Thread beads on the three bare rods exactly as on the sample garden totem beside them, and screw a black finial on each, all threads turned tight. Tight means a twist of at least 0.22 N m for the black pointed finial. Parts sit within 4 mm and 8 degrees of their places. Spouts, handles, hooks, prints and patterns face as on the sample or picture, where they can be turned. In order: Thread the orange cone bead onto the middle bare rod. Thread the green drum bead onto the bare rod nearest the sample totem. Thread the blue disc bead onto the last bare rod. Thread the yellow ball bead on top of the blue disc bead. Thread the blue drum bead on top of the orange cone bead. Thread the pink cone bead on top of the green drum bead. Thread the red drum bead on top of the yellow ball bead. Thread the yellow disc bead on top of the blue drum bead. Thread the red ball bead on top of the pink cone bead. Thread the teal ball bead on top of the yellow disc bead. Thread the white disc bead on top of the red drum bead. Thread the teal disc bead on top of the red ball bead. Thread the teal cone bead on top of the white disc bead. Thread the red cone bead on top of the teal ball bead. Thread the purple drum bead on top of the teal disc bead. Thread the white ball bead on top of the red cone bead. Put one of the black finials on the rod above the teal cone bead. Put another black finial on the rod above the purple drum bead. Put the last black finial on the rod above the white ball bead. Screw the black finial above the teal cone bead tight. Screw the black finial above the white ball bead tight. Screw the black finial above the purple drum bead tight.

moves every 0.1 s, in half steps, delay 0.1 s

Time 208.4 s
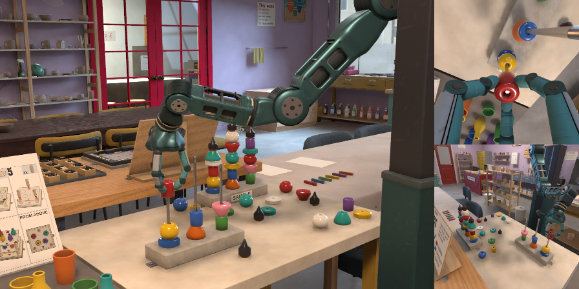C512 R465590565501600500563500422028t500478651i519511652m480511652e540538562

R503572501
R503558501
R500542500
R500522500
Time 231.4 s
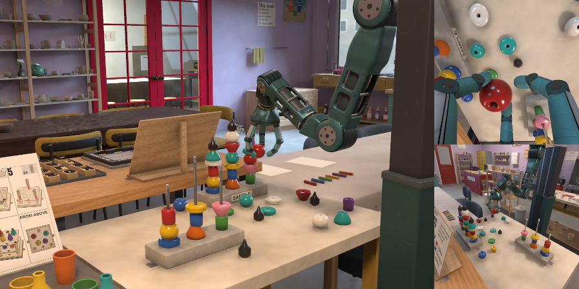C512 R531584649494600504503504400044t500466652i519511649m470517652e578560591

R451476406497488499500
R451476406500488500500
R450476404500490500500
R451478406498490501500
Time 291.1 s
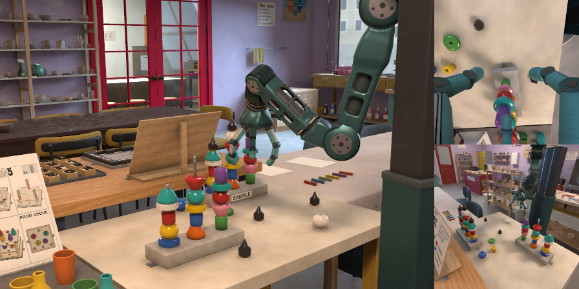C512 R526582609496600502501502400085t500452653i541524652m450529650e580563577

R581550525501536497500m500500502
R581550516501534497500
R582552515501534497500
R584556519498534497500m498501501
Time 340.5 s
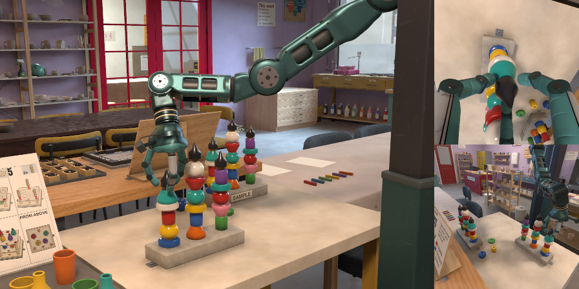C512 R465586565492598516456482588040t500472652i524514653m475514652e528519571

R501500502500384500500
R501500502500384500500
R501500502499384498500
R500498500499392498500
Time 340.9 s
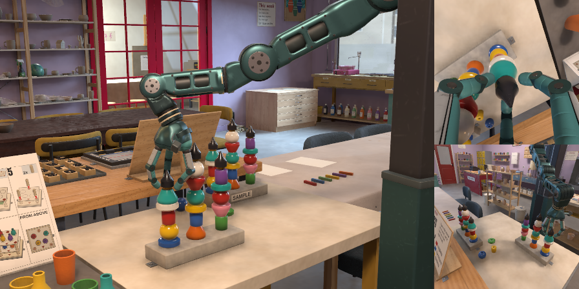C512 R465586565483598505405482524041t500471652i525515652m475514652e522510569

R502498499500432500500
hold
hold
R500498500500500500500
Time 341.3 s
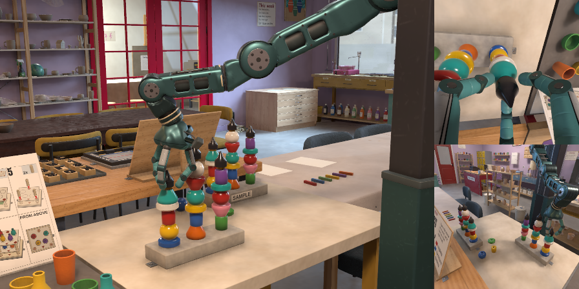C512 R465586565483598495405483474041t500471652i525515652m475514652e522509567

hold
hold
R500500500500508500500t500502500i498499500m502499500
R500500500500516500500t500508500i493496500m507496500
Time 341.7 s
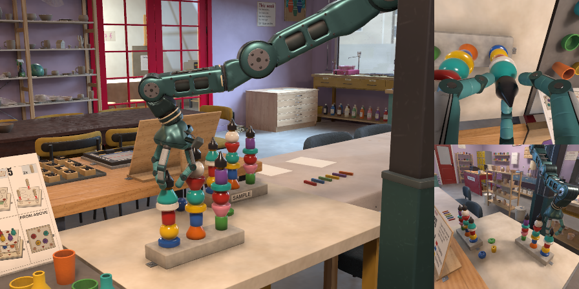C512 R465586565483598495405483474041t500471652i525515652m475514652e522509567

R500500500500520500500t500511500i490494500m510494500
R500500500500526500500t500511500i490494500m511494500
R499500498500558500500t500504498i494497497m507496497
R498502497500594500500t500517491i479488487m522488486
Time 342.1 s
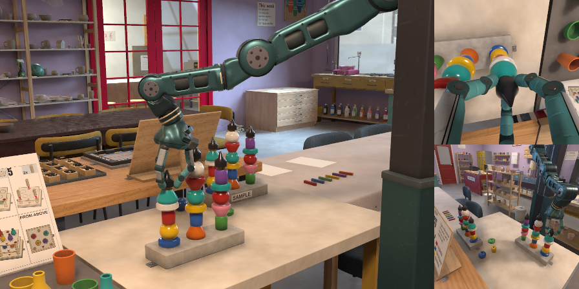C512 R465585565483598499402483493029t500477654i520511654m481511654e521508568

R496504498500612500500t500528482i467481473m534480472
R496500498500614500500t500531481i464479471m537479469
R497500499501616502500i465480472m536479470
R497498499499616503500t500529483
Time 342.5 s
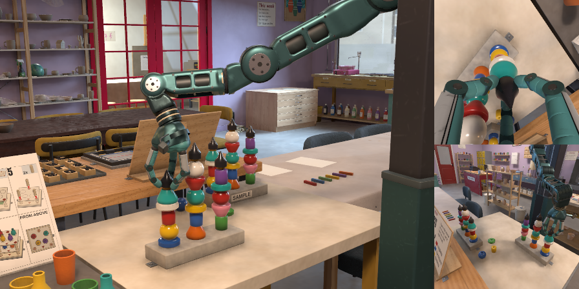C512 R465586565488599512427483567026t500478652i518511652m482511652e523512570

R496498500499616503500i466480473
R496498500501616502500
R496498500501616502500
R497498502501616502500
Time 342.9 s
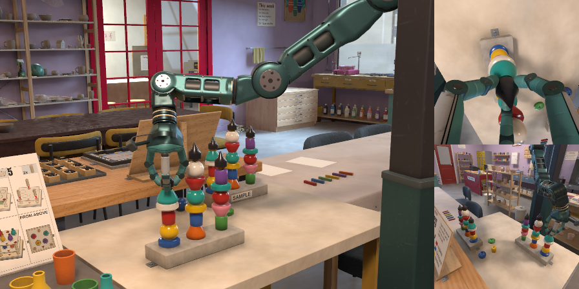C512 R465586565501598518503482598026t500478651i518511652m482511652e530522572

R497498502501616502500
R497498502501616502500
R497498502501616502500
R499498503500608500500
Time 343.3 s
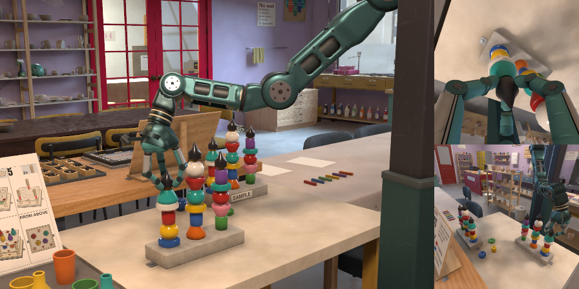C512 R465586565514598511577483562026t500478651i518511652m482511652e536529571

R498498501500568500500
hold
R498498501503504501500
hold
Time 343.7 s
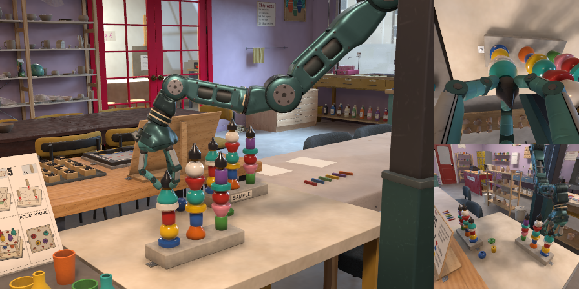C512 R465586565517599504595483526026t500479651i518511652m482511652e538531570

hold
R498498501499490498500t500522488i473484481m529483479
R497498499499482498500t500508497i490494495m511493495
R499498498500478500500t500499500i500500501m500500501
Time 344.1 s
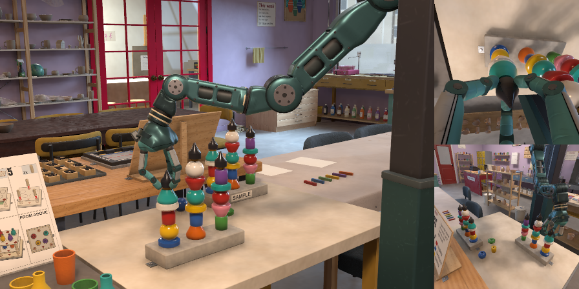C512 R465586565516599505594483529026t500478651i519511652m481511652e538531569

R500498500502470499500t500499500i501500500m499500500
R502500499501438497500t500498500i501501500m499501500
R502502499501404497500t500498500i501501499m499501499
R503502498499388498500t500495500i504502499m496502499
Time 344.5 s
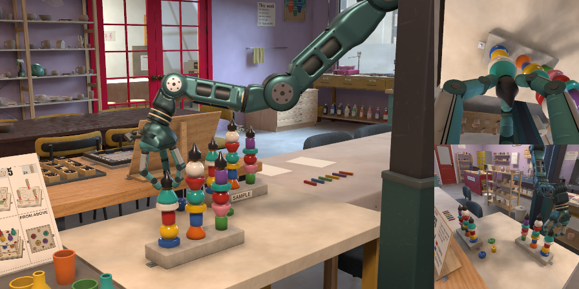C512 R465586565514598511578482560032t500476652i521512653m479512653e537530570

R504500500499384498500t500495500i504502500m496503499
R503500498497384499500
R502500499498384501500t500499500m498501500
R502500499500384500500
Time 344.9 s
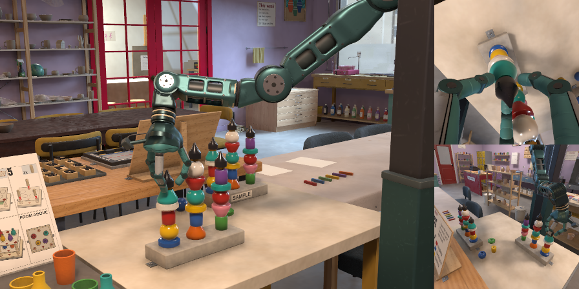C512 R465586565501598518506482598041t500471652i524514652m474515652e532525572

R503500501500386500500
R503500501499386498500
R501500502499386498500
R501498502500384500500
